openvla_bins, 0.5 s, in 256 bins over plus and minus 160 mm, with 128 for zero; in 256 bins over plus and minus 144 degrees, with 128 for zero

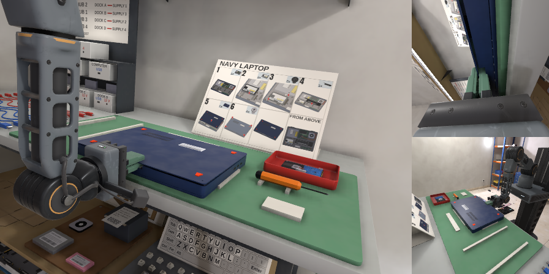R -152 48 583, 46 -19 87, -11 96 27, 2. Base. Camera 257, 12 -96 -27

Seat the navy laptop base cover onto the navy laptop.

128 125 127 128 128 128 46 128 128 128
